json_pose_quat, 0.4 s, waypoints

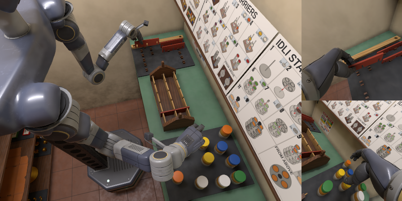R 479 -264 242, 32 20 -93, 80 48 37, 71, tips 15 4 125, 23 90 126, 6 90 125, -10 40 66, -21 39 60. L 409 470 140, 30 -2 -95, -1 -100 2, 1, tips 15 -39 124, 23 -55 125, 6 -56 125, -10 -40 59, -21 -39 54. Base. Camera 308 -485 944, 6 52 -85, 97 -22 -6
{"right": {"position": [0.479, -0.264, 0.242], "rotation": [0.092, 0.483, 0.855, 0.166], "gripper": 0.071, "thumb": [0.015, 0.004, 0.125], "index": [0.023, 0.090, 0.126], "middle": [0.006, 0.090, 0.125], "ring": [-0.010, 0.040, 0.066], "little": [-0.021, 0.039, 0.060]}, "left": {"position": [0.409, 0.470, 0.140], "rotation": [0.009, 0.988, -0.005, 0.152], "gripper": 0.001, "thumb": [0.015, -0.039, 0.124], "index": [0.023, -0.055, 0.125], "middle": [0.006, -0.056, 0.125], "ring": [-0.010, -0.040, 0.059], "little": [-0.021, -0.039, 0.054]}, "base": [0.000, 0.000, 0.000]}

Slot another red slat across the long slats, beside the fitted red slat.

{"right": {"gripper": 0.072, "thumb": [0.015, 0.003, 0.125], "ring": [-0.011, 0.040, 0.066], "little": [-0.021, 0.039, 0.059]}, "left": {"position": [0.432, 0.378, 0.182], "rotation": [0.064, 0.980, -0.016, 0.187], "gripper": 0.000, "thumb": [0.016, -0.053, 0.119], "index": [0.022, -0.047, 0.122], "middle": [0.005, -0.050, 0.122], "ring": [-0.011, -0.042, 0.057], "little": [-0.021, -0.040, 0.052]}}
